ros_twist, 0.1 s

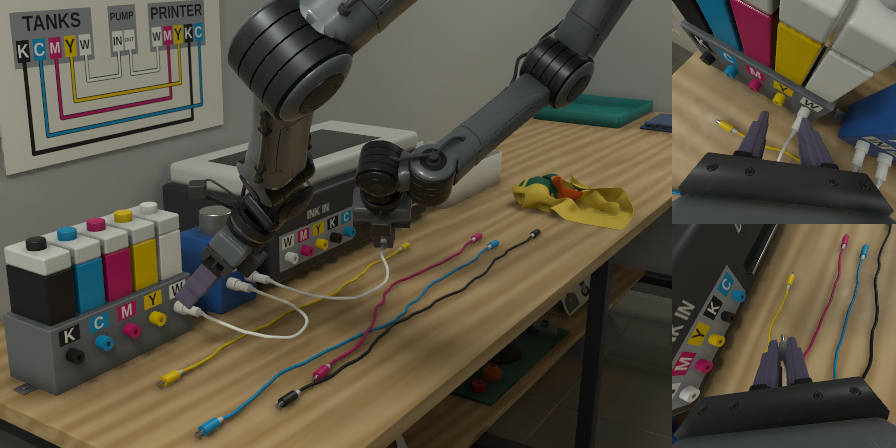R 448 -112 81, 30 -57 -76, -88 -47 0, 12. L 524 284 96, 60 22 -77, 35 -94 0, 42. Base. Camera -313 1140 570, 54 -79 -30, -82 -57 0

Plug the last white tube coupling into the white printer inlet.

right_twist: {linear: {x: 0.032, y: 0.059, z: 0.002}, angular: {x: -0.01, y: 0.00, z: 0.67}}
right_gripper: {position: 0.000}
left_twist: {linear: {x: -0.018, y: 0.037, z: -0.022}, angular: {x: -0.01, y: 0.00, z: 0.70}}
left_gripper: {position: 0.042}
cmd_vel: {linear: {x: 0.000, y: 0.000}, angular: {z: 0.00}}
